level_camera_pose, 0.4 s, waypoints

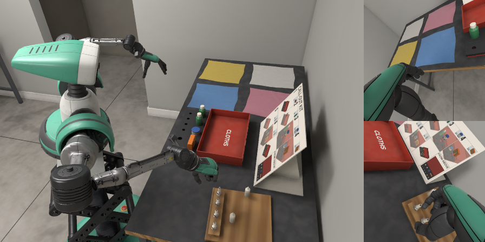R 44 848 700, 0 100 0, 93 0 37, 18, tips 15 24 124, 15 70 125, 6 44 75, -10 40 66, -21 39 60. L -190 785 1389, 0 100 -1, -95 0 -30, 96, tips 15 12 123, 21 -106 124, 4 -106 125, -13 -107 122, -28 -104 102. Base. Camera 975, -3 63 78, 100 5 0
R511712425500600500593500537018t500500500i500500500m500500500r500500500l500500500 L453696597500600499405500470096t500500500i500500500m500500500r500500500l500500500 B500500500

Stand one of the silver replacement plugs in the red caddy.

R516715392500600500600500503018m500499500
